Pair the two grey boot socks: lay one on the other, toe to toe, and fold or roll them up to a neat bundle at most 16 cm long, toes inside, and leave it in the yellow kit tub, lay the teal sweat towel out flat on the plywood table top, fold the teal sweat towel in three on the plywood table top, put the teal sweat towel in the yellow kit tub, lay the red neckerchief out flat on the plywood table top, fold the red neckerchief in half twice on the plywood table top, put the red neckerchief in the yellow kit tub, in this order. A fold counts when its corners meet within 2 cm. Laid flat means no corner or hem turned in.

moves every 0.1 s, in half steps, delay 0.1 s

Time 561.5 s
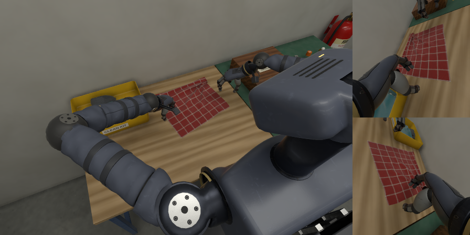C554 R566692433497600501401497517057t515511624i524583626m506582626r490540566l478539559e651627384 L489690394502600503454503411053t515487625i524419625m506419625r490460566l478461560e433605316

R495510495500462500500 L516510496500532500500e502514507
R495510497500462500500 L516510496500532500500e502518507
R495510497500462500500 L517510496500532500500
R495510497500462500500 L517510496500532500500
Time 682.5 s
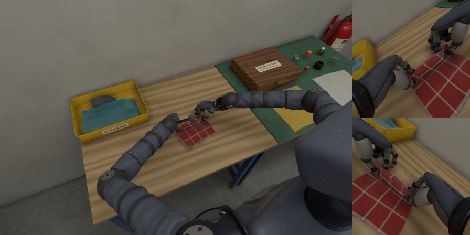C554 R530715403481597482434501575009t515535625i525550626m506568625r490540566l479539560e629645372 L502715390526597504518499402022t516465626i525447626m507410625r490460566l478460559e451650297

Rm500496500 Lt500492497i498508498m499504500
Rm500496501 Lt500486495i497511496m499508499r500500497l501500498
Rt499502500i500499500 Lt501482493i496513495m500511499
Rm500496501 Lr500500497l501500497
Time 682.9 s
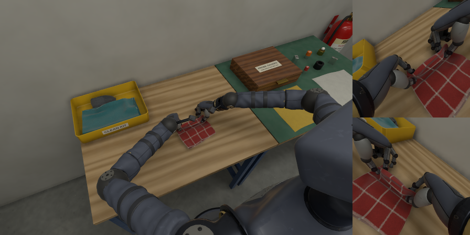C554 R530715404481597482434501575009t516533625i524549625m506565625r490540566l479539560e629645372 L502715390526597504518499402016t516462624i525447626m506416624r490460563l479460558e451650297

Rm500496500 Lm500504500r500500497
Rt499502499m500495500 Lt501486495i496513495l500500498
Rm500496500 Lt501488496r500500497l500500498
Rm500496500 Ll500500498
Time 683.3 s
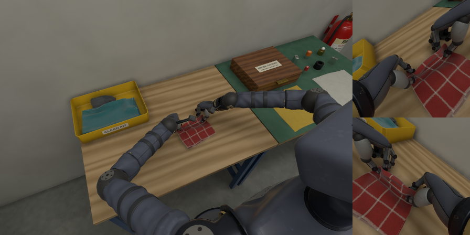C554 R530715403481597482434501575006t516534625i525550626m507561625r490540566l479539560e629645372 L502715390526597503518499402011t515459623i526448626m507419624r490460560l479460555e451650297

Rm500496501 Lt501488496r500499497l500499498
Lm499502501l500499498
Rm500497501 Lr500499498l500499498
R505510497m500496501 Lt501488496l500499498
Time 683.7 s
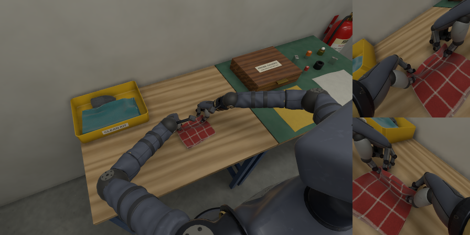C554 R530715403481597482434501575004t516534625i525550626m507557625r490540566l479539560e629645372 L502715390526597503518499402010t515459624i527448626m506419624r490459557l478459552e451650297

Rm500496501 Lr499499499
R504508499m500496501 L499508498m500502500
R504506499m500495500 L499506498t501488495r499499499
R504504499m500494500 L499504498r500499499
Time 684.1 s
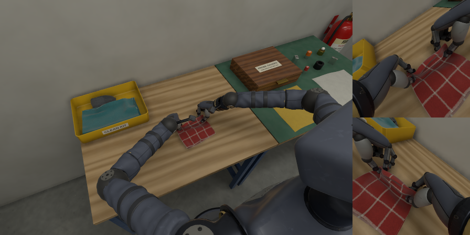C554 R530715403482597482434502575002t516534625i525550626m507552626r490540566l479539560e629645373 L502715390526597503518498402010t515458624i527448626m506419624r490458556l478458551e451650297

R504502499m499496499 L499502498
R504500499t499508498i498495498r500500499l500500499 L499500498
R502498499t500514496i497492497m499496497r500500497l500500497 L499498498t502488496
R502494500t500518494i497491496m499494496l501500497 L499496498m500501500
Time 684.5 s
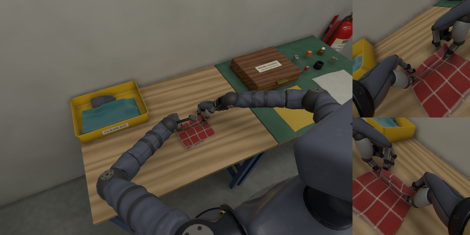C554 R531715403482597481434502575001t516534625i524550626m506550625r490540565l479539558e630645373 L502715389526597502518498402008t514457623i527448626m506421624r490457556l478458551e451650297

Rt500515496i497491497m500495497r500500497 L498494500
R502496500t500510497i498494497m500497498r500500497l501501498 L498496500t502492498i495510497m500499501
Rt499508498i498494498m500498499r500500497l500500498 Lt502491497i495511496m500499500
Rr500500497l500500498 Lt501495499i496509497m500498501
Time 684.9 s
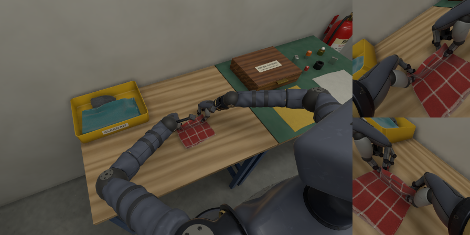C554 R531714403482597481434503575001t516535625i525551626m506550625r490540561l479540555e630644373 L502714389526597502518497402008t514458624i526448626m506420625r490457556l478458551e451650297

Rl500500498 Lt502494498m500499500r500500501
Rr500501498l500501498 Lt502492498i496509497
Lt502490497i496510497m500501500
Rl500501499 Lt503489496i496511496m500502500r500499499
Rt500510497i498493498m500496498r499501499 Lt503488496
R500500500t499509498i498494498m500497499 Lt503487495i496513495m500503499
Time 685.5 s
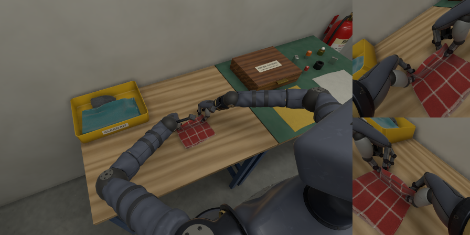C554 R531714403482597481434503575001t516535625i525550626m507551625r490541558l479541553e630644373 L502714389526597502518497402008t514457624i525448626m506421625r490457556l478458551e451650297

R500498500t499510497m499496498r500501499 L500498500
R500494500t499509497 L500494500
R500492500 L500492500t502489496i495511496m500500501
R500492500 L498492500t502493498i496509497m500497501
R500494500 L498492500t502495499r500500501
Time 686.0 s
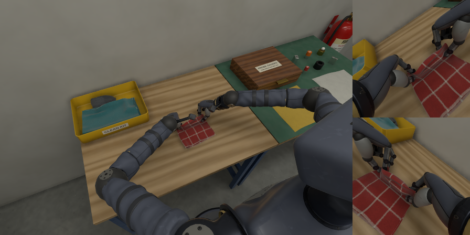C554 R531713403482597481434503575000t516534625i525550626m506550625r490542558l478541552e630644373 L502713389526597502518497402007t513457624i526448626m506423625r490457556l478458551e451649297

R500494500 L500492500r500501501l500500501
R502492500m500497499 L500494500t502494498
R502492500 L500492500r500501501
R500492500 L500492500l501500501
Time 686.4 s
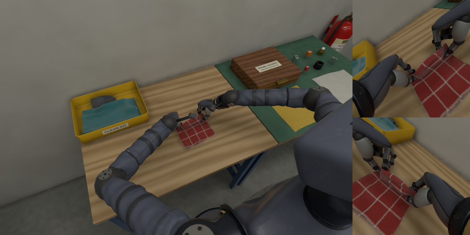C554 R531711403482597481434502575001t516534625i524550626m506550625r490542558l478541552e631643373 L501712389526597502518497402009t513458624i526448626m506420625r490458557l478458552e450648297

R500492500 L498492500
R500492500 L499492498
R500492498 L500490498
R503490497t500510497 L500490498t502493498e496490501
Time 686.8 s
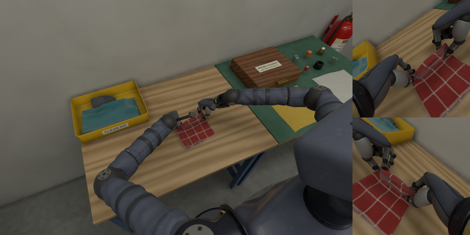C554 R531710403482597481434503575001t516534625i524550626m506550625r490542558l478541552e631642373 L501710389526597502518497402009t513458624i526449626m506420625r490458558l479459552e450648297

R503488497t500512497i498493498m500496498 L500488498e496488501
R502486499t500510498i498494498 L503488497e496492499
R503486497t500511497i498493497 L503486495t503491497i497509497m500501500r500499499e494492499
R503486495t499509497m500497498 L501486494t502494498i497508497m500499500
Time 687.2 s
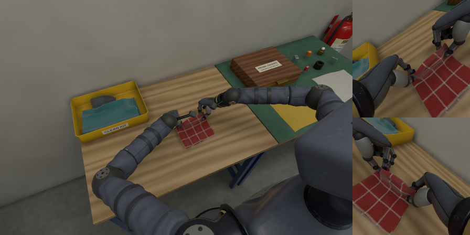C554 R531707403482597481434502575000t516535625i525550626m506550625r490542558l478541552e632641373 L502707389526597502518497402008t513458624i526449626m506420625r490458558l479459552e449646297

R501486494 L501486496
Rt499510497i497493498m499496498 Lm500499500r499500500
Rt499509498i497494498
hold
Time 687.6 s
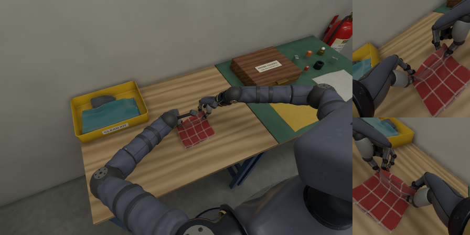C554 R531705402482597481434502575000t516535625i525550626m506550625r490542558l478541552e633640373 L502705388526597502518497402009t513459624i525450626m506419625r490457557l479459552e448645297

L500500498
hold
Lr500500501
L498500500
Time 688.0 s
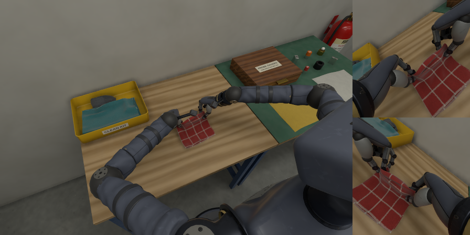C554 R531705402482597481434503575000t516535625i525550626m506550625r490542558l478541552e633640373 L502705388526597502518497402009t513459624i525450626m506419625r490457558l478458553e448645297

R502498500
R503488495 L501488494
R506474485t500510497m500496498 L503474486
R503448478502504500500 L501448482502504500500t503491497m500501500r500500499
R500424475505508503500t500512496i497493497e520472503 L497424481506508501500t503489496i497508497l500500499
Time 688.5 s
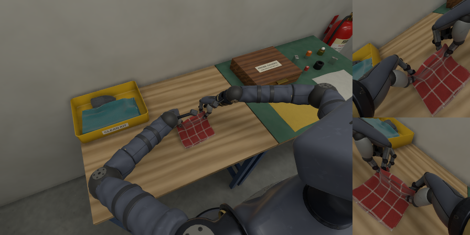C554 R532702400482597481434503575000t516535625i525550626m506550625r490542558l478541552e635639373 L503702386526597502518497402009t513459624i525450626m506419625r490457558l478458553e446643295

R491406477509510504500t500513496i497492497m500495498r499501499l500501499e513468505 L486404488509510504500t503488496m500502500r500500498
R484400482511512507500t500514495m500494497e504468507 L479398495511512507500t503487495i496509496m500503499l500500499
R479398478513516507500t500516495i497490496r500501499 L472398495513516507500t503485495
R477400469515518508500t500517494m499493496l500500499 L469400490512520509500i496510496m500502499r500499499
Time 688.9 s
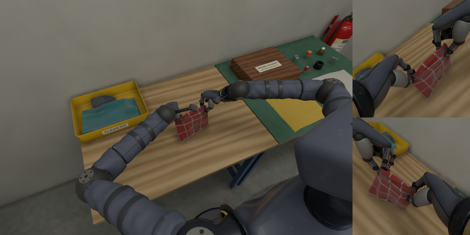C554 R530681396476597490441494581000t516535625i525550626m507550625r490543557l478542552e636632375 L499681384522597507510505401007t513458624i525450625m506422624r490458556l478459551e440633291

R476412457514520510500 L467412483512522509500
R475428450512522509500i496490496r500500499 L469426478512524509500e473458460
R478452455508520508500 L472452479510522509500e478468464
R484474467505514505500 L479472484507516506500
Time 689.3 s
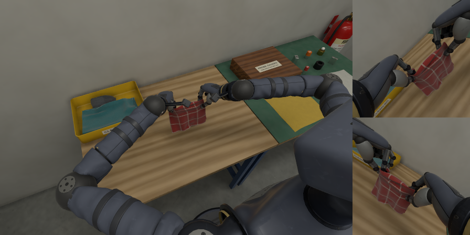C554 R524664387469595504455482588000t516535625i525550626m506550625r490543556l478542551e629630377 L493664381517598513493515401005t512457624i526451625m506423624r490457556l478459551e435624284

R492492482503508503500 L489490493503508503500
L496498499
R502500500
hold
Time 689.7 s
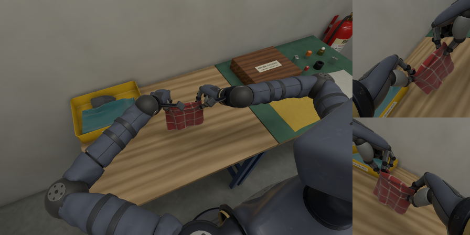C554 R523662384468594507461479590000t516535625i525550626m506550625r490543556l478542551e627631377 L491662379516598515488517402004t512457624i526451625m506423624r490457556l478459551e434624282

hold
hold
hold
hold
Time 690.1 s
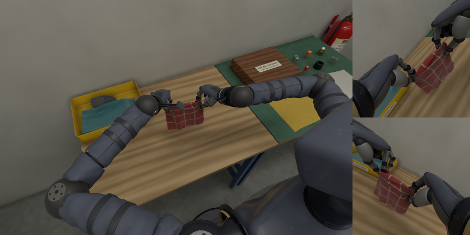C554 R522662384468594507460479590000t516535625i525550626m506550625r490543556l478542551e627631377 L491662379516598515488517402004t512457624i526451625m506423624r490457556l478459551e434624282

L500500500
hold
hold
hold
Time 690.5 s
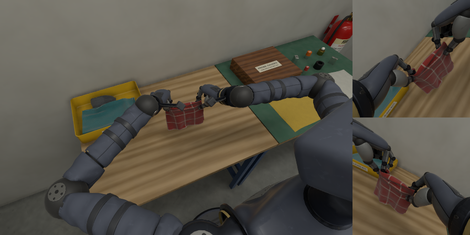C554 R523662384468594507460479590000t516535625i525550626m506550625r490543556l478542551e627631377 L491662379516598515488517402004t512457624i526451625m506423624r490457556l478459551e434624282

hold
hold
B504500504
B516500515
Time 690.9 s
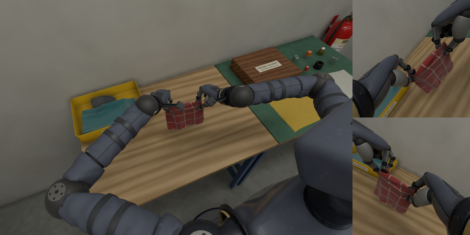C554 R523662384468594507460479590000t516535625i525550626m506550625r490543556l478542551e626631378 L491662379516598515488517402004t512457624i526451625m506423624r490457556l478459551e434624282

R500502502 B531501529
R494506507t500515495i497491496m499494497 B545502541
Rt500513496i497491497m500495498 L487508509 B554502548
R493504504t500515495m500494497 B558503551
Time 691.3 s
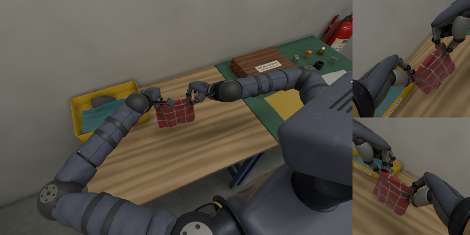C554 R505662392467594504452479585000t516535625i525550626m506550625r490543556l478542551e605631399 L474661384514598516497517401004t512457624i526451625m506423624r490457556l478459551e424624282

Rt500516494i496490496 B556503551
Rt500517494m499493496 L500498494 B549502544
L501498494t504489496i495508497m500499501 B537501532
Lt505487495m500500501 B523501520
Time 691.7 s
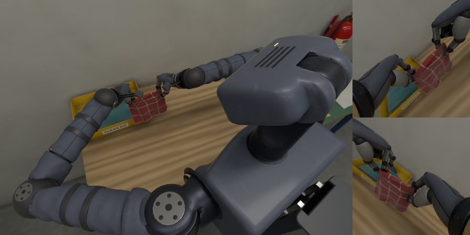C554 R475662402467594499441480578000t517535625i526550626m507550625r490543556l478542551e577631421 L445662390512598518511517402004t512457624i526451625m506423624r490457556l478459551e413624281

L507496498i496510496m500501500
R511494497 L509494496
hold
hold
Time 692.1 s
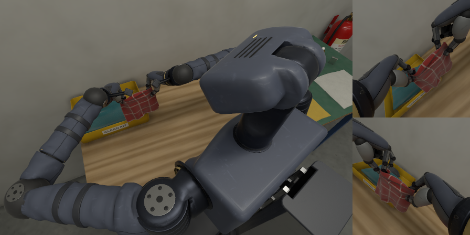C554 R471662403467594499439480576000t517535625i526550626m507550625r490543556l478542551e574631423 L442662390512598518513517402003t512456624i527451625m506424624r490457556l478459551e412624282

hold
Li494509497
R500500500
hold
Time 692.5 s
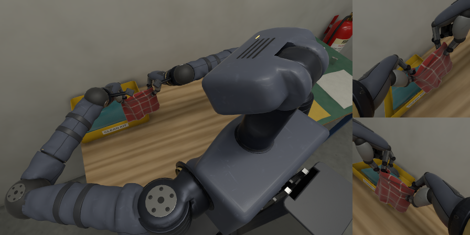C554 R471662403467594499439480576000t517535625i526550626m507550625r490543556l478542551e574631423 L441662391512598518513517402003t511455623i526450626m506424624r490457556l478459551e412624282

hold
hold
hold
L500500500
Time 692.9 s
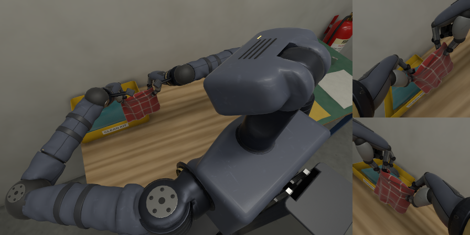C554 R471662403467594499439480576000t517535625i526550626m507550625r490543556l478542551e574631423 L442662390512598518513517402003t511455623i525449626m506424624r490457556l478459551e412624282

R495500497 L495500497
R481504493 L479504493
R458508485 L456508485502500500500
R431514478 L430514476504498501500
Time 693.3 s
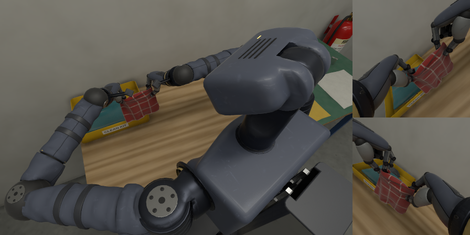C554 R469663402467594499439479576000t517535625i526550626m507550625r490543556l478542551e569632422 L439662389511598518513517402003t511455623i525449626m506424624r490457556l478459551e411624279

R413520476e415512478 L412522473504498501500
R410526481500498500500e420510475 L408528479504500501500
R423536495e438514476 L421538492506500501500
R444550517e462522480 L445550515505500503500
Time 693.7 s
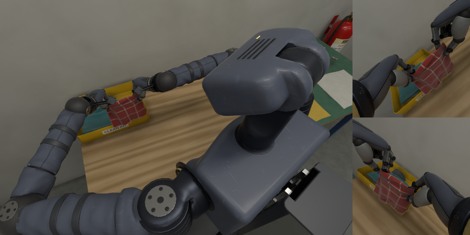C554 R451667397467595498438480576000t517535625i526550626m507550625r490543556l478542551e553635417 L421667385511597521514520403003t511455623i525449626m506424624r490457556l478459551e411626271

R463562534e485528486 L463562532503498503500t506490496m500499500
R478568540e498526491 L476566537503500503500t505491497i497510496
R483564541 L482564539503500503500t506490497i497511496
R482556545 L481554543505500503500t506488496i496511496m500501500
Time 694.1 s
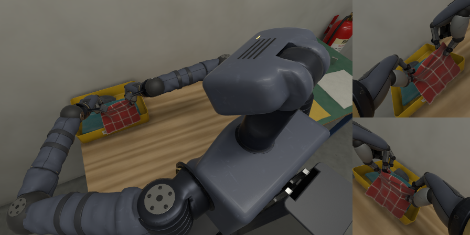C554 R443680404467594498438480576000t517535625i526550626m507550625r490543556l478542551e550640415 L414680391509597524513523404004t511455623i526449626m506423624r490457556l478459551e413632278

R479550550 L479546548
R478548554 L478542552506500501500
R479550559 L478542554505498503500
R479550557 L478546554503498503500
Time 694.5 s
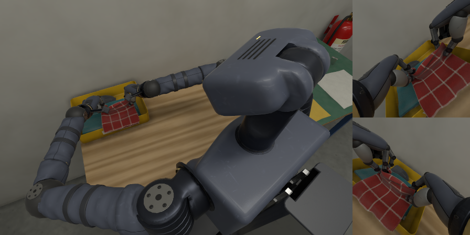C554 R438691415467594498438480576000t517535625i526550626m507550625r490543556l478542551e549644412 L409690402508596528513526404003t511454623i525449626m506424624r490457556l478459551e416638289

R481550551e481510487 L479548550504500501500
R482550547e479510484 L478546544
R483546543e478512482 L482544539
R487542534e480512482 L486538531t505491496i496510496m500499500
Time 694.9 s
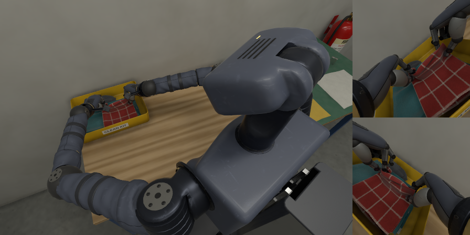C554 R434702425467594498438480576000t517535625i526550626m507550625r490543556l478542551e544646409 L405700412508595529513528405003t511454623i525449626m506424624r490457556l478459551e422645302

R492534525 L490532522t505495498i497508497m500497500
R496524516 L494520515t505497499i497507497m500496501
R498512510 L496512507r500501501
Rt500515495m499494497 Ll501500501
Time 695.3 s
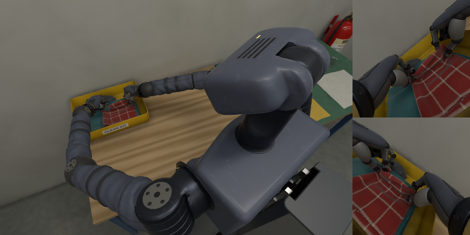C554 R432708430467594498438480576000t517535625i526550626m507550625r490543556l478542551e541648406 L403707417508595529513528405005t511455623i525449626m506421625r490457556l478459551e427648308

Rt499511497i497493497m499496498 Lr500501501
R502500500t499509498i497494498m499497499l501500501 Lr500500501
Rr500500501
Rl501499501 L500500500
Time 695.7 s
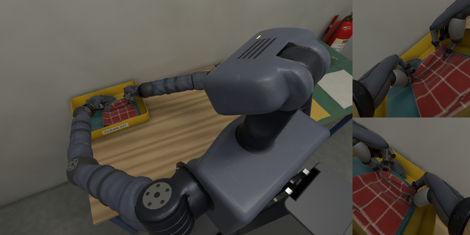C554 R432709430467594498438480576000t516535625i525550626m506550626r490543556l478542551e541648406 L403707417507595529513528405006t511455623i525449626m506420625r490458558l479459552e427649308

Rr500500501l500499501
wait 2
R503496497r500500501 L501494496
R505488489 L502488490
R509476480 L507480481t505495499
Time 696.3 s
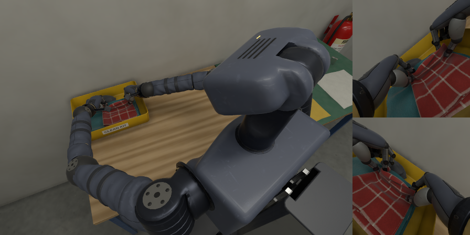C554 R432708429467594498438480576000t516535625i525550626m506550626r490543558l478541552e542648407 L403706417507595529513528405006t511455623i525449626m506420625r490458558l479459552e426648306

R514468470 L511472474t505494498i497509497m500501499
R515462465t500511496i498493497m500495497 L515466467t505492498m500502500r500500499l500500499e466468454
R518460463t500513496i497492497r499500499 L516464463t505491497i496510496
R516460463t500514496m499494497r499500498l500501499 L516462463t505489496i496510496m500502500r500499499
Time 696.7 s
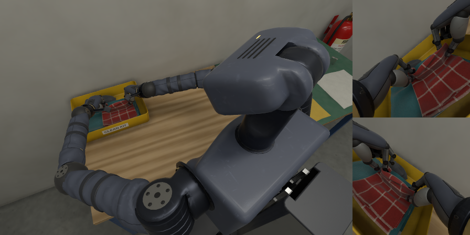C554 R435701423467594499438479576000t516535625i525550626m507550625r490543558l478541552e547647410 L405700411507595530513529405005t511455623i526449626m506421625r490458557l478459552e419642297

R518462463t500516495i496491496e515484514 L518462463t505488495i496511495m500503499r500499499
R518462461t500517494i497490496m499493496e513482514 L518462463t505489496i496511496m500502499
R518464461t500518494r500501499 L516464461
R516466461 L516466463
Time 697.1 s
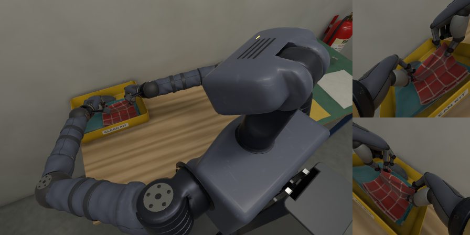C554 R439693415467594499438479576000t516535625i525551626m507550625r489543556l478542551e550644413 L409692403507595530513529405002t511453623i526449626m506424624r490457556l478459551e415637287

R516470463t500517494 L515470467
R512478470 L510478476
R507486479 L506486485
R502492490 L502492492
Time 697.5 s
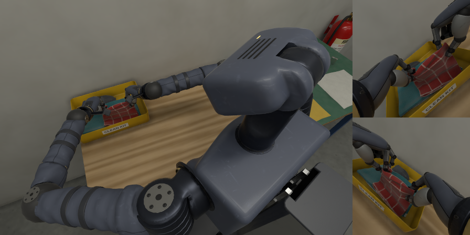C554 R441687408467594499438479576000t517535625i526550626m507550625r490543556l478542551e551643413 L411687397507595530513529405002t511454623i526449626m506424624r490457556l478459551e413634281

hold
Rt500515495i495491496m499494497 Lt505491497i496510496m500499500
Rt499511497i496493497m499496498 L500500500t505496499i497508497m500497501
Rt499509497 Lt505497499i497507498m500496501
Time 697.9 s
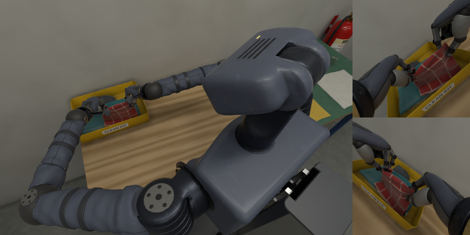C554 R442687407467594498438480576000t517535625i525551626m507550625r490543556l478542551e550643413 L412686396507595529513528405003t511454623i526450626m506423624r490457556l478459551e413634280

Rr500499501l501500501 Lr500501501l500500501
Rm499496498
R502500500r500499501l501499501
hold
R502502500 L500502502
